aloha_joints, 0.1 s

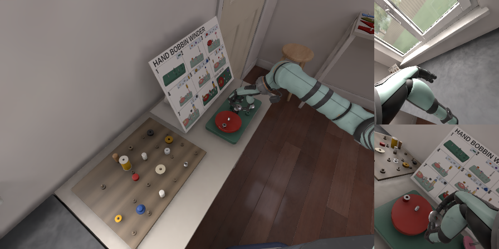R joints -37 29 57 112 91 -78 16, 155 -608 80, 13 15 -98, 85 -53 3, 14, tips 14 19 92, 15 55 92, 5 38 54. L joints 68 -15 26 106 42 -162 56, 537 159 318, 0 0 -100, -100 0 0, 81, tips 13 10 103, 18 -89 104, 3 -90 105. Torso joints 265. Base. Camera 402 -136 612, -7 -60 -79, -100 8 3
[1.190, -0.268, 0.454, 1.854, 0.741, -2.827, 0.983, 1.00, 0.013, 0.010, 0.103, 0.018, -0.089, 0.104, 0.003, -0.090, 0.105, -0.653, 0.498, 1.003, 1.946, 1.595, -1.369, 0.273, 0.18, 0.014, 0.019, 0.092, 0.015, 0.055, 0.092, 0.005, 0.038, 0.054, 0.265, 0.000, 0.000, 0.000]

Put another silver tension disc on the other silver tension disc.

[1.187, -0.267, 0.451, 1.853, 0.741, -2.823, 0.983, 1.00, 0.013, 0.010, 0.103, 0.018, -0.089, 0.104, 0.003, -0.090, 0.105, -0.699, 0.468, 1.075, 1.884, 1.637, -1.356, 0.282, 0.00, 0.014, 0.022, 0.090, 0.015, 0.049, 0.090, 0.005, 0.038, 0.054, 0.266, 0.000, 0.000, 0.000]
